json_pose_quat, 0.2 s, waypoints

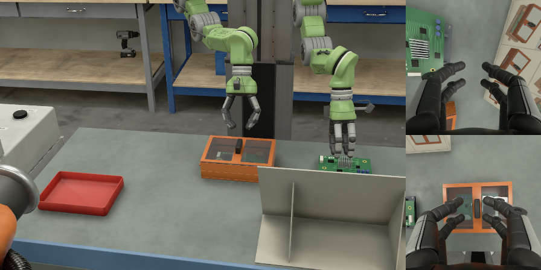R 478 7 161, 41 3 -91, 0 -100 -4, 34, tips 18 -25 146, 18 25 147, -18 25 147, -18 -25 147. L 556 309 135, 35 8 -93, 92 15 36, 28, tips 18 22 147, 18 -22 147, -18 -22 147, -18 22 147. Base. Camera 1821 212 917, -84 -20 -50, -21 98 -5
{"right": {"position": [0.478, 0.007, 0.161], "rotation": [0.017, -0.978, 0.005, -0.208], "gripper": 0.034, "thumb": [0.018, -0.025, 0.146], "index": [0.018, 0.025, 0.147], "middle": [-0.018, 0.025, 0.147], "ring": [-0.018, -0.025, 0.147]}, "left": {"position": [0.556, 0.309, 0.135], "rotation": [0.110, 0.634, 0.752, 0.144], "gripper": 0.028, "thumb": [0.018, 0.022, 0.147], "index": [0.018, -0.022, 0.147], "middle": [-0.018, -0.022, 0.147], "ring": [-0.018, 0.022, 0.147]}, "base": [0.000, 0.000, 0.000]}

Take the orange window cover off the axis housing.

{"right": {"position": [0.475, 0.002, 0.159], "rotation": [0.002, -0.979, 0.002, -0.201]}, "left": {"index": [0.018, -0.021, 0.147], "ring": [-0.018, 0.023, 0.147]}}
